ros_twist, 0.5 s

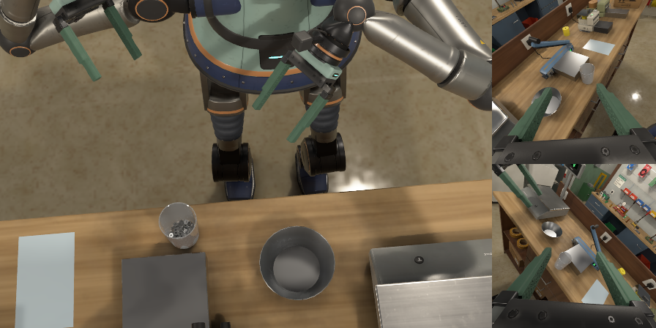R 242 -289 1285, 78 44 -44, 61 -69 39, 80. L 341 -19 1210, 53 -61 -59, -79 -60 -9, 80. Camera 870 -59 2355, -37 -2 -93, 7 100 -5

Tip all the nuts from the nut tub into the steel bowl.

right_twist: {linear: {x: 0.000, y: 0.000, z: 0.000}, angular: {x: 0.00, y: 0.00, z: 0.00}}
right_gripper: {position: 0.080}
left_twist: {linear: {x: 0.031, y: -0.178, z: -0.143}, angular: {x: 0.06, y: 0.18, z: 0.43}}
left_gripper: {position: 0.080}
